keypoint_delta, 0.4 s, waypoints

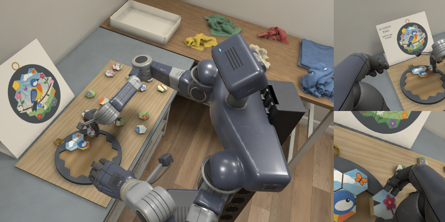R -192 1058 825, 1 100 0, -61 0 79, 44, tips 15 15 124, 24 74 125, 6 74 125, -10 42 58, -22 41 52. L -40 738 428, 1 87 50, 89 21 -39, 96, tips 15 12 123, 21 -106 124, 4 -106 125, -13 -107 122, -28 -104 102. Base. Camera 1122, 10 73 67, 99 -13 0

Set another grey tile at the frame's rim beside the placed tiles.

R490506485489501511506500487t501507499i500496499m500497499r500500500l501499500 L500500500500500500500500500 B500500500
